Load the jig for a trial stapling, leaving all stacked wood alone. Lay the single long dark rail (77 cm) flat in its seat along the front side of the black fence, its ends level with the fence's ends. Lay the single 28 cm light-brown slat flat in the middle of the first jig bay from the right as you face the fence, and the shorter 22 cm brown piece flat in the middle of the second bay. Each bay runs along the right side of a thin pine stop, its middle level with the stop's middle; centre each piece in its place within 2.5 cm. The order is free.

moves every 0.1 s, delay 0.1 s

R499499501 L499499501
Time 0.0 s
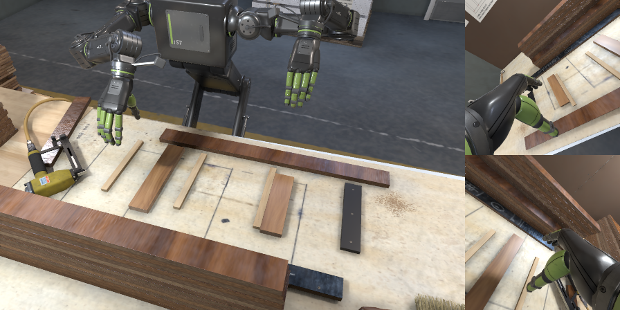C543 R427647435500600501472501404096t515488623i521606624m504606625r487607622l472604602e381625509 L541625449501600500528500596096t515512623i521394624m504394625r487393622l472396602e590609526

R499497501 L499496501
R499490501e501492500 L499490502e500493500
R500482502e501483500 L499482502e500486500
R500476502e501478499 L499476501e500478500
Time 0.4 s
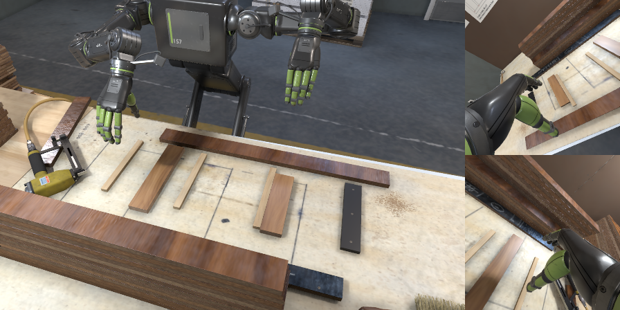C543 R426644435500600501472501404096t515488623i521606624m504606625r487607622l472604602e381624509 L541622449500600500528500596096t515512623i521394624m504394625r487393622l472396602e590607526

R499475501e502478499 L499475501e500476501
R499477501e502479499 L500477501e500478501
R499480501e501481500 L500479501e500481500
R499481502e501481500 L499480502e500482500
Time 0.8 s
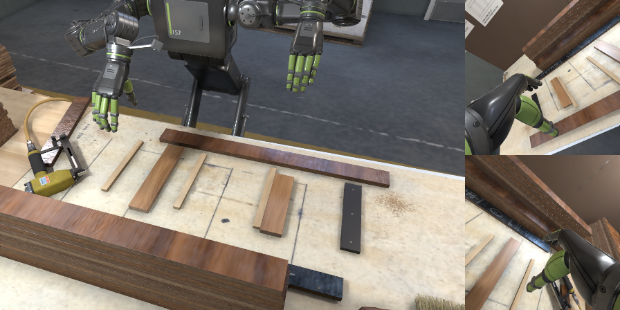C543 R427634435500600501472501404096t515488623i521606624m504606625r487607622l472604602e382614509 L541613449501600500528500596096t515512623i521394624m504394625r487393622l472396602e590597526

R499480502e501481500 L499480502e500482500
R499480502e501481500 L499480502e500482500
R500480501e501481500 L499480501e500482500
R500481501e501482499 L499481501e500482499
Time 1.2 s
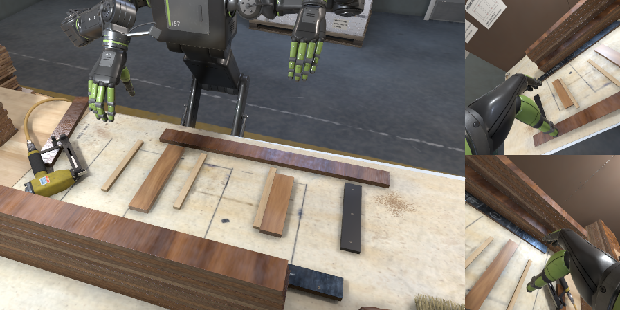C543 R426626435500600501472501404096t515488623i521606624m504606625r487607622l472604602e381606509 L541604449500600500528500596096t515512623i521394624m504394625r487393622l472396602e590589526

R499483501e501483500 L500483502e500485499
R499488502e500487500 L500488502e501491499
Re501495500
hold
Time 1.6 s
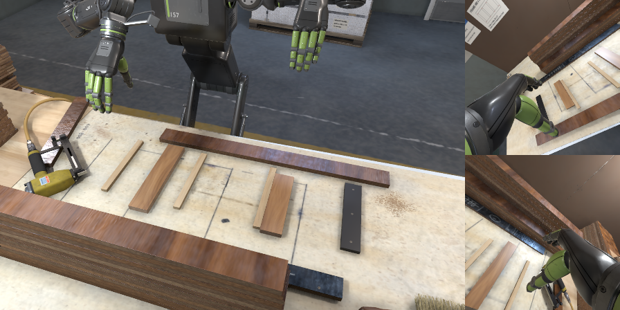C543 R427620435500600501472501404096t515488623i521606624m504606625r487607622l472604602e381599509 L541599449501600500528500596096t515512623i521394624m504394625r487393622l472396602e590583526

hold
hold
hold
R501506502499494500500t500509501i500491501m500491500r500491500l500493504 L502509500500497500500t500491501i500509501m500509500r500510500l500507504
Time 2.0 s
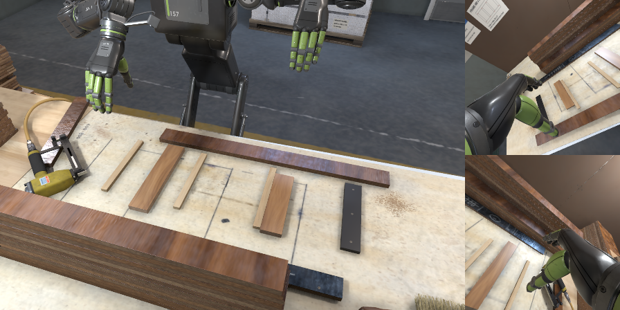C543 R427620435500600501472501404096t515488623i521606624m504606625r487607622l472604602e381599509 L541599449500600500528500596096t515512623i521394624m504394625r487393622l472396602e590583526

R504515502499488501500t500512501i500488501m500488500r500488500l500491505 L506523497500493500500t500489501i500512501m500512500r500512500l500509505
R505522502500484501500t500512501i500488501m500488500r500488500l500491504 L509537494500489501500t500487501i500514501m500512500r500512500l501509504
R506523502500483501500t500505500i500496500m500495500r500495500l500496502 L512545493500487501500t500494500i500503500m500501500e495555495
R505524502499482501500m500499500r500496500l500497501 L513549493500485501500t500489501i500505501m500503500r500506500l500505502e493552500
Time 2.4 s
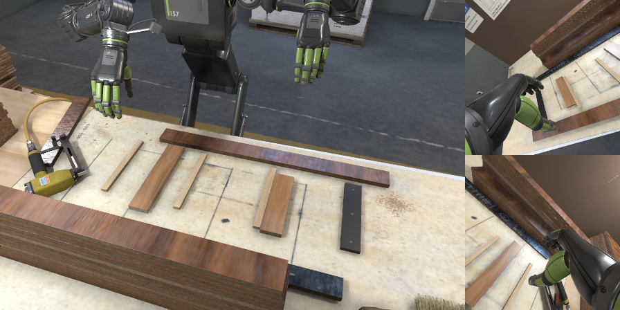C543 R428627435499600501490501401079t515500624i521593626m504594625r488594622l472595607e379603510 L543611447499600500517501599078t515500624i521408626m504406625r487406622l472405607e590595524

R506523503499482500500t500507501i500497500m500498500r500498500 L512549492499484501500t500496500i500503500m500505500e493542505
R506522503499482500500t500502500i500498500 L509546491499484500500i500503500m500505500e495530506
R505523503499482501500t500507500i500498500 L506544489499483500500i500501499m500504500
R505524503499482501500t500498500i500501500 L504540487499482501500t500489500i500504500m500503500
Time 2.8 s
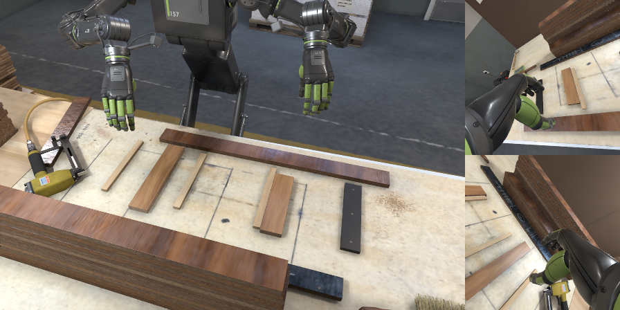C543 R431637436498600499514500401073t515504625i521591626m504593625r488592622l472593608e376610513 L548629443497600499496501600069t515494625i521411626m504409625r488410622l472409608e587614525

R506524502499482500500t500498500l501499501 L501536486499482501500t499500500i500499500m500501500
R506524502499482500500e497509505 L499532486499482501500t500502500i500499500m500501500
R505523503499482500500l501500500 L497530486499482501500e487517486
R505523503499482500500l500501500 L495527485499482501500e482525484
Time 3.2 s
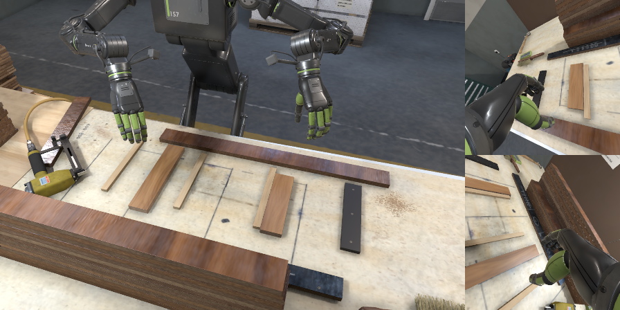C543 R434649436497600497543499410074t515503625i521592626m504592625r488592622l473592608e374615515 L548648436496600497467502594067t515493625i521411626m504411625r488410622l472409609e585619524

R506524503499482500500 L494526485499482501500
R506524502498482500500 L493524484498482500500
R506523502498482500500 L492523484498482500500i500501500
R506523503499482500500 L490521484498483500500
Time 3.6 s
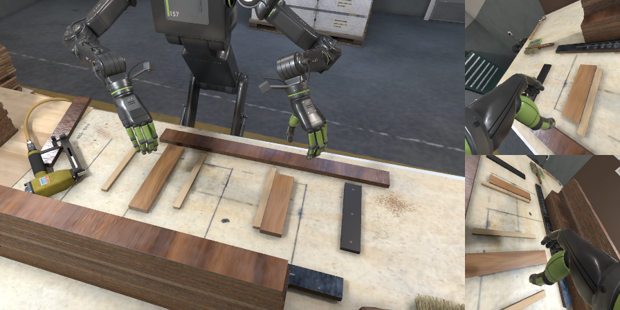C543 R437660437498600495566497425074t515503625i521592626m504592625r488592622l473593608e375620517 L545659428496600494443503582069t515495625i521411625m504412625r488410622l472409609e576629516

R506523503499482500500 L489520484499483501500
R505524503499482500500 L489519484499482501500
R506523502499482500500 L490519484498482500500
R505524502499482500500 L489520484498482499500
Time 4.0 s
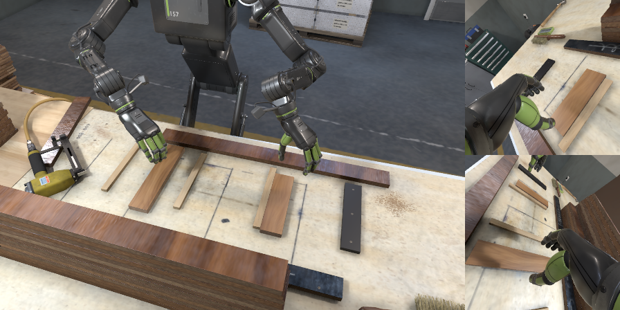C543 R440670437500600493584496445074t515503625i521592626m504592625r488592622l473592608e379624517 L540668421496600491423503564068t515495625i521412625m504412625r488410622l472409609e563638508

R505523503498482500500 L489520484498482500500
R505520503498484500500 L489519484498483500500
R504516503499487500500 L490518484498483500500
R502509502500492500500 L490517486499485500500
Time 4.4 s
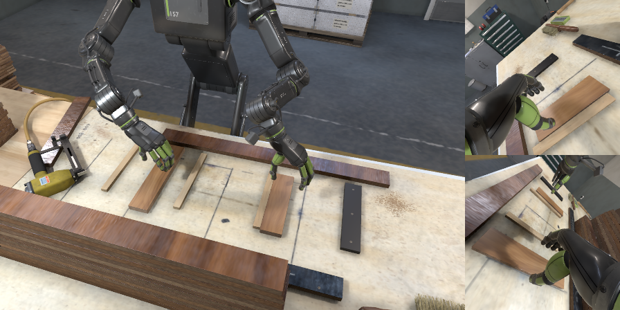C543 R442680438502600492595495468074t515503625i521592626m504592625r488592622l473592608e386627516 L536677413499599488409504542068t515495625i521412625m504412625r488410622l472409609e549642500

L492513489499488500500
L496506495499493499500
hold
hold
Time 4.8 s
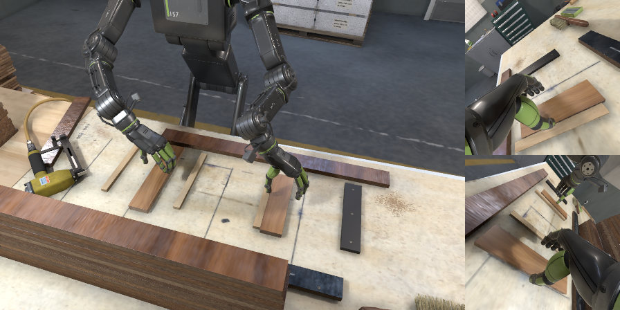C543 R443682438503600492596495472074t515503625i521592626m504592625r488592622l473592608e389627515 L533682408501599487404505528068t515495625i521412625m504412625r488410622l472409609e538642494

hold
L499499501
hold
R499498502
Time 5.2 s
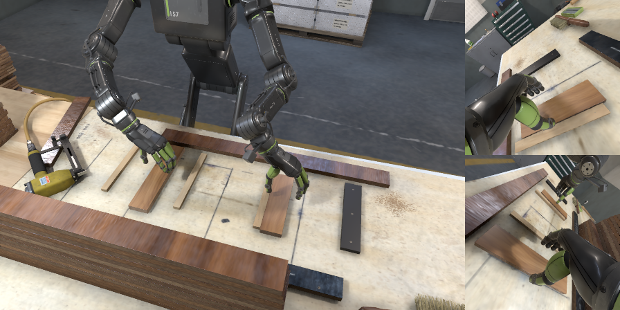C543 R443682438503600492596495472074t515503625i521592626m504592625r488592622l473592608e389627515 L533682408501599487404505528068t515495625i521412625m504412625r488410622l472409609e538642494

hold
R499498502
hold
hold
R499507502 L495505501
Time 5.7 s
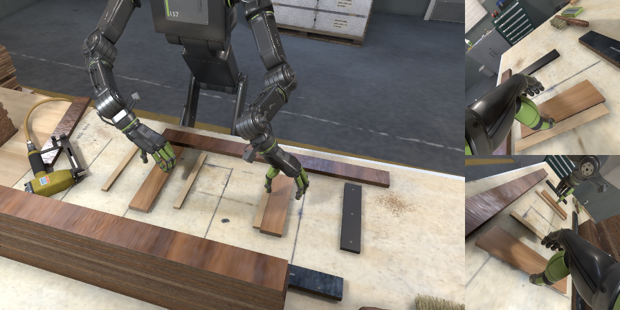C543 R443682438503600492596495472074t515503625i521592626m504592625r488592622l473592608e389627515 L533682408501599487404505528068t515495625i521412625m504412625r488410622l472409609e538642494

R499516503 L491512501499501499500
R500518503 L492515501
R500515502 L497514501
R500512502 L500508501
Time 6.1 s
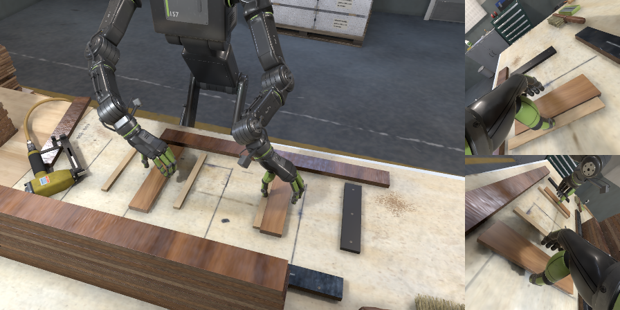C543 R443688439503600492596495472074t515503625i521592626m504592625r488592622l473592608e390630515 L531687408502599486405506529068t515495625i521412625m504412625r488410622l472409609e536644495

R500511502 L501504502
R500507501 L504504501
L507504500
L510503499
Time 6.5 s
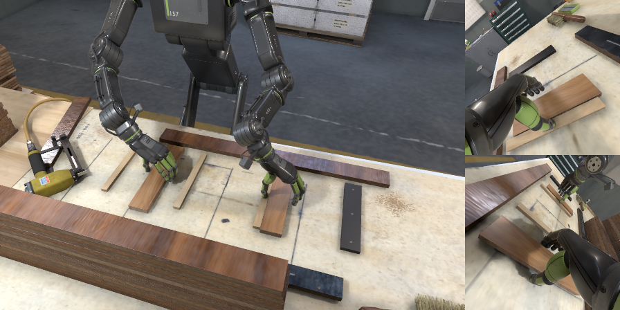C543 R443692439503600492596495472074t515503625i521592626m504592625r488592622l473592608e393631516 L532688408501599486405505529072t515498624i521412625m504412625r488410622l472409609e536644495

L511503499t501494500
L512503499
L511502499t501490501
L505500501t500490501
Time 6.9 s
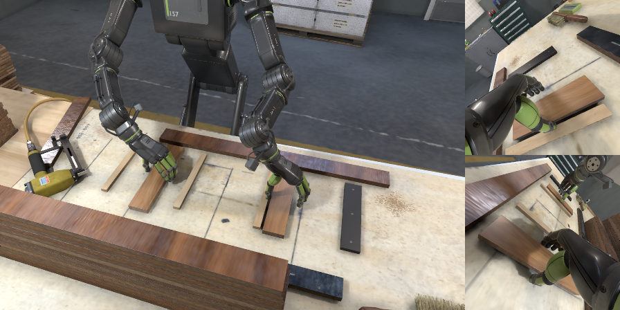C543 R443692439503600492596495472074t515503625i521592626m504592625r488592622l473592608e393631516 L535688407501599486405505529074t515501624i521412625m504412625r488410622l472409609e537643494

Rt499499499 L498496502t500491500
L495497502t499498500
L497501502t500501500
L499504502t500504500
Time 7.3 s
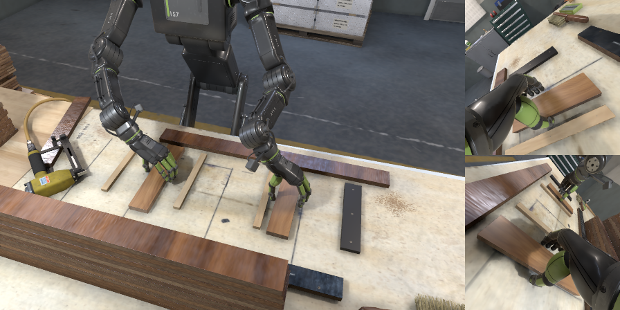C543 R443692439503600492596495472075t515502624i521592626m504592625r488592622l473592608e393631516 L536688407502599486405506529064t515491624i521412625m504412625r488410622l472409609e537643495

Rt500501501 L499503502
L499501501t500502500
hold
hold
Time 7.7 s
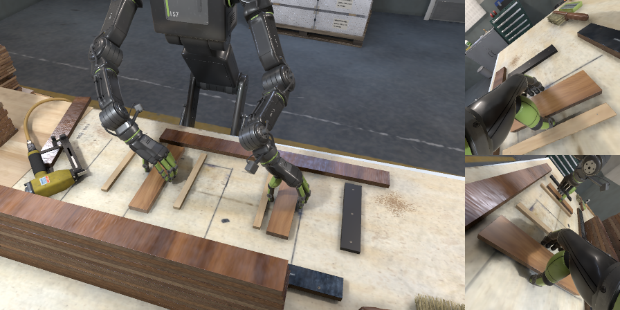C543 R443692439503600492596495472075t515502624i521592626m504592625r488592622l473592608e392631516 L535690407502599486405506529067t515494624i521412625m504412625r488410622l472409609e537643495

Rt501505500i500495500m500494500r500494500l500495501 Lt500494500i500505500m500506500r500506500l500505501
Rt501510500i500489500m500488500r500488500l500488501 Lt500497500i500501500m500501500l500506501
Rt500510500i500489500m500488500r500488500 Lt500484499i500508500m500504499r500506500
Rt500510500i500491500m500495500r500495500 Lt500496500i500505500m500505500r500505500l500504500
Rt500498500m500502500r500502500 Lt500501500m500505500r500499500l500503500
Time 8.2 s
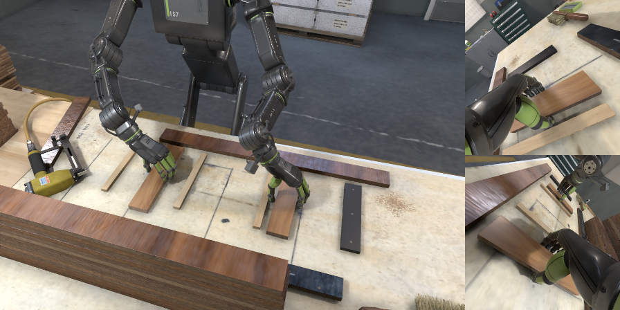C543 R443692439503600492596495472059t515509625i521583626m504582625r488582622l473581610e392631516 L535690407502599486405506529060t515489625i521415626m504414625r488415622l472415610e537643495

Rt500506500i500497500m500498500r500499500l499498500 Lt500493499m500501500r500501500l500503500
Rt501522497i500490498m500493498r500497500 Lt501475496i500510499m500503499r500502500
Rt503538492i499482497m500488498r500495499 Lt503460490i500517497m500507498r500505500
R499497502t503540490i499480496r500495499 L500497502t503459489i499520497m500510498
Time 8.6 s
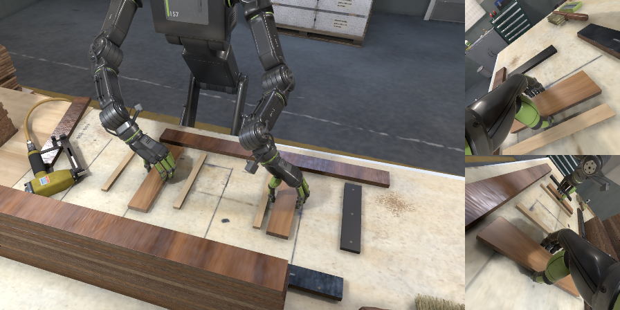C543 R443692439503600492596495472056t515510625i521580626m504581625r488582622l472579609e392631516 L535690407502599486405506529056t515488624i521417626m504416625r487416622l472418610e537643495

R500488502t503540490i499478496m500487498r500495499l500497500 L500489502i499523496m500512498r500506499l500502500
R500479501t502536491i500479496 L500479501t502463490i499522497
R500474501t501532493i500481497m501488498 L499475501t501467491i500521497m501511498e505492495
R499476502t500527495i500484498m501490498r501496500 L499477501t500470493i500517498m501509499r501505500
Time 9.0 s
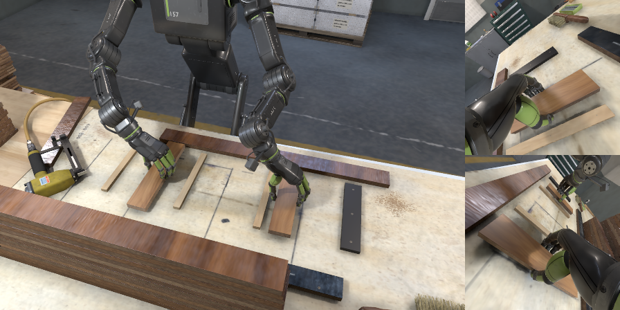C543 R443688439503600492596495472054t516512625i520580625m503581626r487581621l472576609e391630516 L535686407502599486405506529054t516486624i520417625m504416625r487416621l472420610e537643495

R499484502t499522496i500487498m501491498r500497500 L499485501t500474495i500515499m501508499r501504500
Rt499518498i500489499m500492499r500498500 Lt499477496i500513499m500507499
Rt499516498i500490499m500493499 Lt499479496r500503500
Rt499515498i500491499 L500498502t499480497i500512499m500506499
